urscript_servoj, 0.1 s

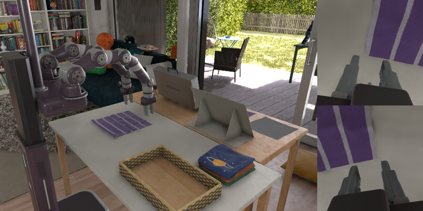R joints -6 68 16 58 0 35 -85, 577 -137 887, 6 1 -100, 100 0 6, 37. L joints -5 70 18 50 0 38 -85, 589 139 882, 6 -1 -100, -100 1 -6, 36. Torso joints 837. Base. Camera -389 -1432 1602, 58 72 -38, 78 -63 0
servoj([-0.0995, 1.1819, 0.2793, 1.0128, 0.0048, 0.6053, -1.4755]) # right
rq_move(155) # right
servoj([-0.0931, 1.2189, 0.3209, 0.8720, 0.0015, 0.6682, -1.4841]) # left
rq_move(157) # left
set_torso([0.837])
set_base([0.000, 0.000, 0.0000])

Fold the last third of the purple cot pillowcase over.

servoj([-0.0999, 1.1656, 0.2834, 1.0236, 0.0047, 0.6049, -1.4750]) # right
servoj([-0.0941, 1.2012, 0.3273, 0.8812, 0.0015, 0.6690, -1.4832]) # left
set_torso([0.811])
